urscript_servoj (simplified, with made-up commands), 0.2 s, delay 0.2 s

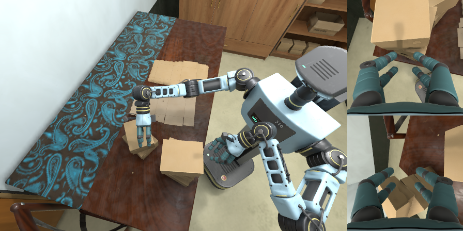R joints 65 30 -23 65 -100 90 -49, 647 -205 286, 33 68 -66, -24 -61 -75, 44, tips 19 -30 131, 19 30 131, -19 30 131, -19 -30 131. L joints 89 23 -68 129 62 -105 149, 409 -2 302, 61 -16 -78, -52 -82 -23, 32, tips 19 24 131, 19 -24 131, -19 -24 131, -19 24 131. Torso joints 664. Camera 669 71 961, -26 -43 -86, -87 49 2
right: servoj([1.1305, 0.5243, -0.3941, 1.1279, -1.7502, 1.5748, -0.8625])
right: rq_move(155)
right: set_thumb([0.019, -0.030, 0.131])
right: set_index([0.019, 0.030, 0.131])
right: set_middle([-0.019, 0.030, 0.131])
right: set_ring([-0.019, -0.030, 0.131])
left: servoj([1.5530, 0.3964, -1.1875, 2.2448, 1.0891, -1.8331, 2.6065])
left: rq_move(183)
left: set_thumb([0.019, 0.024, 0.131])
left: set_index([0.019, -0.024, 0.131])
left: set_middle([-0.019, -0.024, 0.131])
left: set_ring([-0.019, 0.024, 0.131])
set_torso([0.664])

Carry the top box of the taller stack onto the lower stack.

right: servoj([1.1257, 0.5215, -0.3896, 1.1333, -1.7440, 1.5722, -0.8475])
left: servoj([1.5520, 0.3921, -1.2019, 2.2516, 1.0791, -1.8399, 2.6092])
left: rq_move(182)
